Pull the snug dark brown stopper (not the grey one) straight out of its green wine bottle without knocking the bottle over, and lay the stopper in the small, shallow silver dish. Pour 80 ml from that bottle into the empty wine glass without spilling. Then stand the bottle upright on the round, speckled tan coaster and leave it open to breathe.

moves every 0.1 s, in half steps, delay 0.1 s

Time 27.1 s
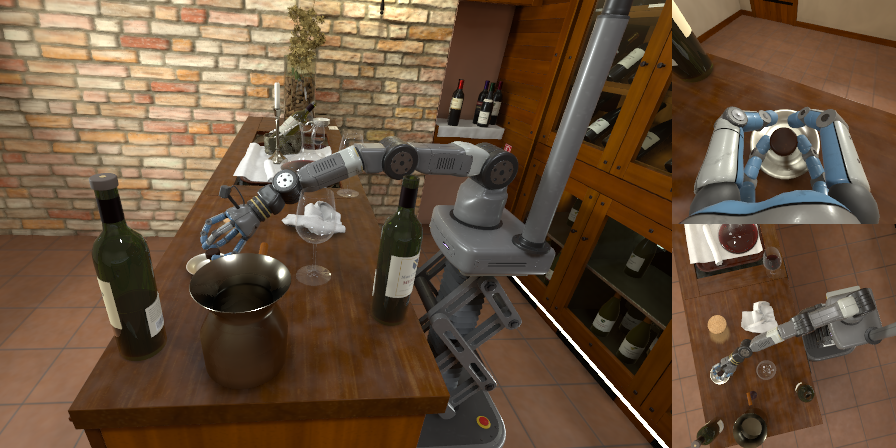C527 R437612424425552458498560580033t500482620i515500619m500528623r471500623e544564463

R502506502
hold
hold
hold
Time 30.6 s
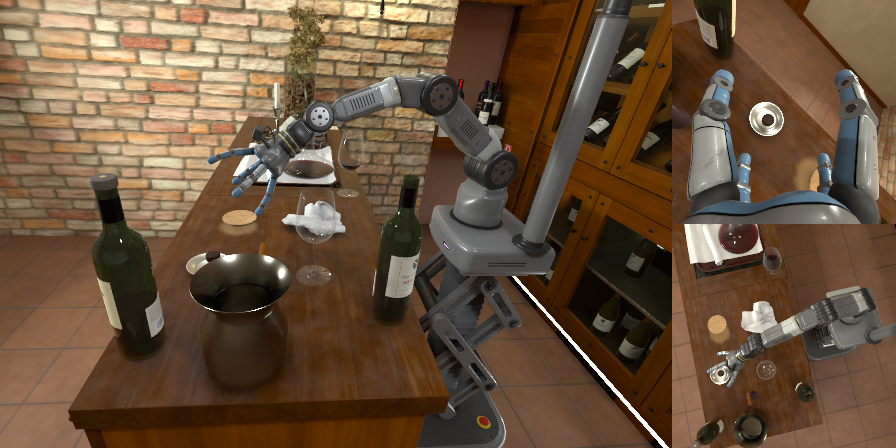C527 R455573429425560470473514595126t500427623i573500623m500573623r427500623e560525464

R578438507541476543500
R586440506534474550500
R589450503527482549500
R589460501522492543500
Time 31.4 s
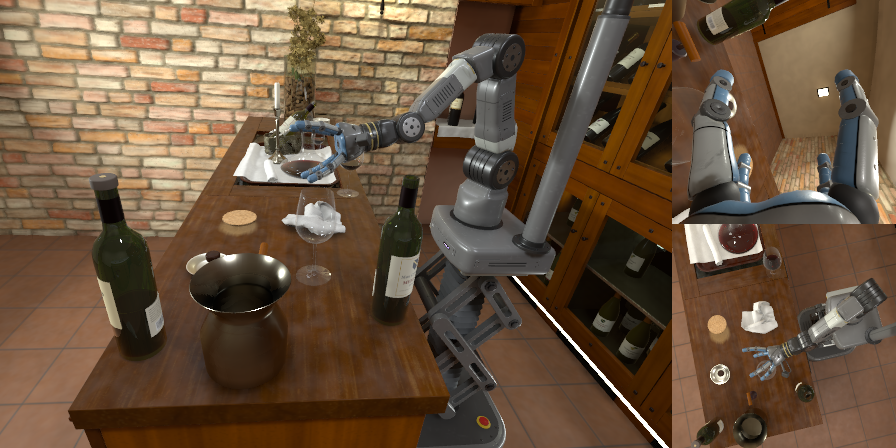C527 R492553428405519476470451582126t500427623i573500623m500573623r427500623e594504469

R593506488525516519500
R595514484528516514500
R594520482530514510500
R596526482531512508500
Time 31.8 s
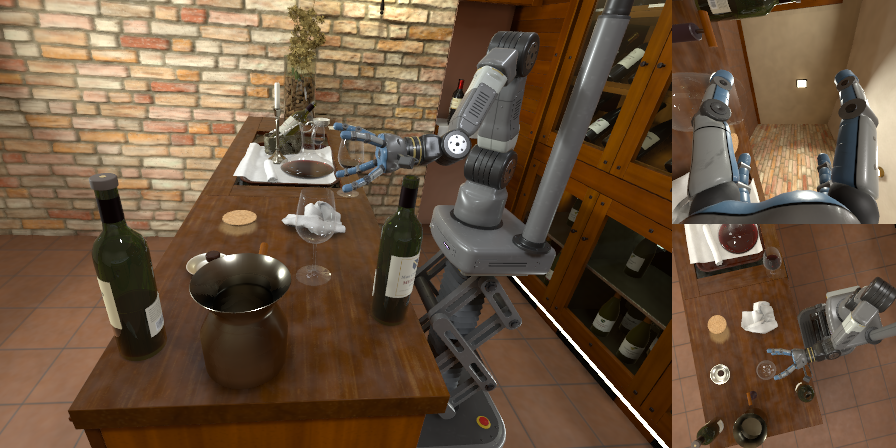C527 R512554425401509489486433573126t500427623i573500623m500573623r427500623e602502468

R600534479533510505500
R602540477531506506500
R596544476525502504500
R585546475517498504500
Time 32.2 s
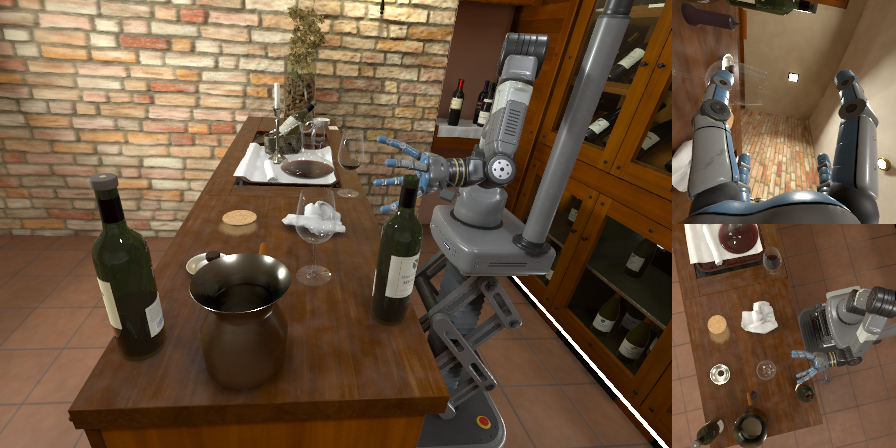C527 R533561420400505496493417556126t500427623i573500623m500573623r427500623e605503462

R575548471508494501500
R566550466502490500500
R556554457492486501500
R545556449484484500500
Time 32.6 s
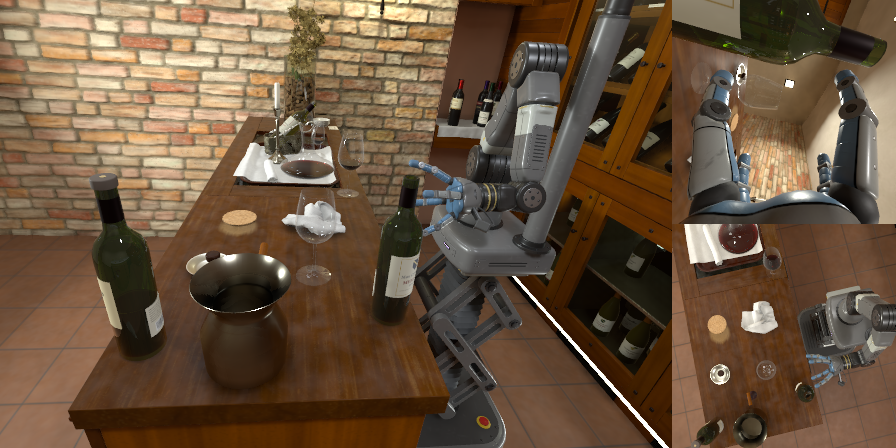C527 R549571413401504490491415551126t500427623i573500623m500573623r427500623e608507450

R529560439478480499500
R515564435471478498500
R498568446473482498500
R486566460479486497500
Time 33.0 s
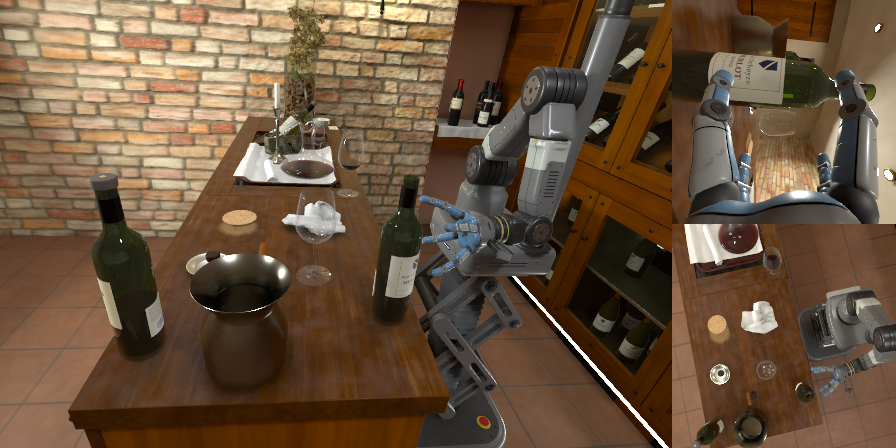C527 R554585399403500475483425564126t500427623i573500623m500573623r427500623e610517433

R481550479
R483534494
R490516501
R496504503
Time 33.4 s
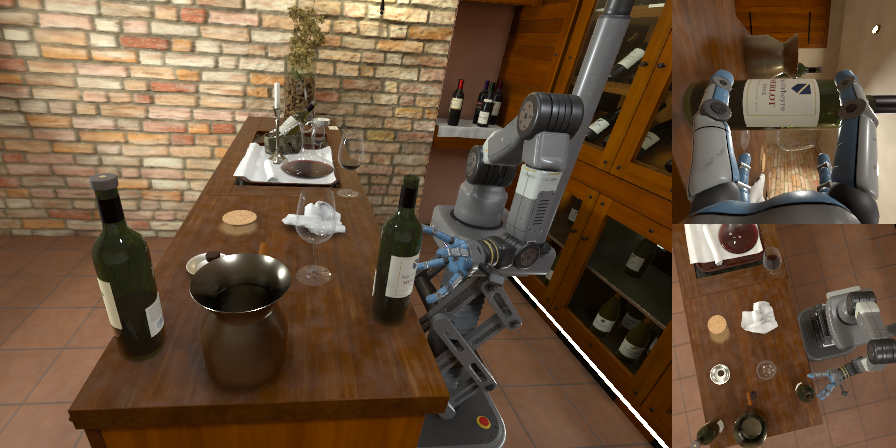C527 R551595394404500471480430568126t500427623i573500623m500573623r427500623e607528423

hold
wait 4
R498498502
hold
hold
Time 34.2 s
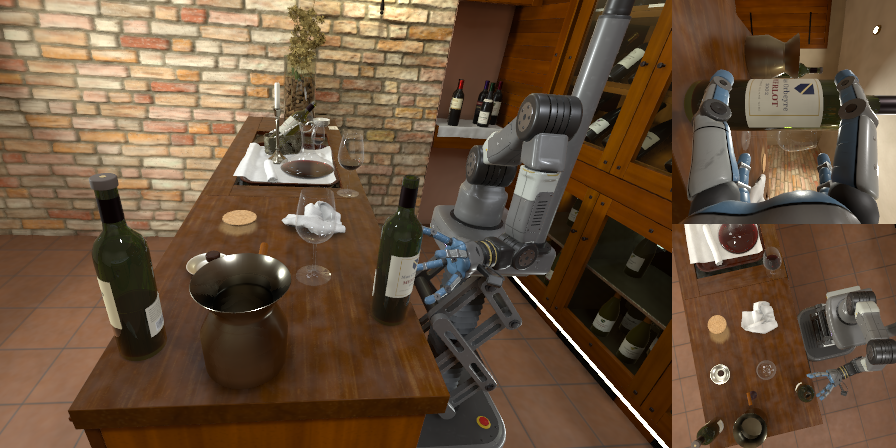C527 R550595394404500471479430568126t500427623i573500623m500573623r427500623e606528423

hold
R492498499
R477498495
R462496489
R452496487
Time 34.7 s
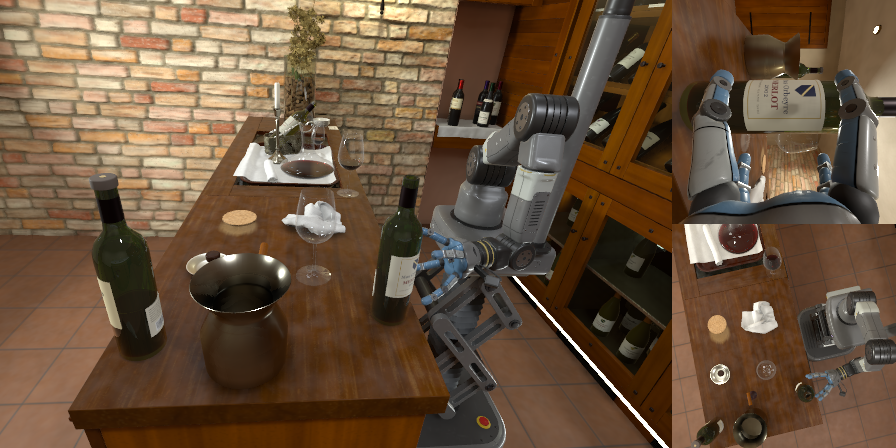C527 R548595393404500471479430568126t500427623i573500623m500573623r427500623e604528423

R448496487
R452498489
R462498489
R473496492
